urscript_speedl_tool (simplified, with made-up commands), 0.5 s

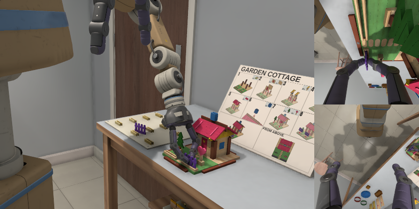R -43 32 436, 0 100 0, 34 0 94, 126, tips 0 -74 146, 0 74 147. L 100 388 811, 25 85 -47, 84 5 54, 4, tips 0 10 145, 0 -10 147. Base. Camera 417, 1 28 96, 100 -3 0

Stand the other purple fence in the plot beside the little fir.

right: speedl(in_tool([0.000, 0.000, 0.000, 0.00, 0.00, 0.00]), a=5)
right: rq_move(0)
right: set_thumb([0.000, 0.000, 0.000])
right: set_index([0.000, 0.000, 0.000])
left: speedl(in_tool([-0.011, -0.005, -0.033, 0.00, 0.00, 0.00]), a=5)
left: rq_move(229)
left: set_thumb([0.000, 0.006, 0.002])
left: set_index([0.000, -0.005, 0.000])
set_base([0.000, 0.000, 0.000])
